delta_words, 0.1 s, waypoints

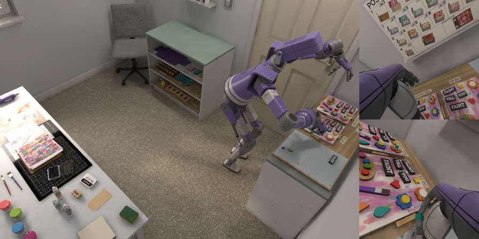R 979 1372 1195, -1 100 0, 99 1 -12, 5, tips 17 32 106, 18 61 108, 7 44 64, -10 42 57. L 1085 1041 1419, 0 100 0, -84 0 54, 96, tips 15 12 123, 21 -106 124, 4 -106 125, -13 -107 122. Base. Camera 1440, 1 72 70, 100 -1 0

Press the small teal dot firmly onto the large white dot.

R right 89 down 2 near 9 tipright 1 close 4t500502499i501496498m500500500r500499501 L right 1 tipaway 0 B500500500
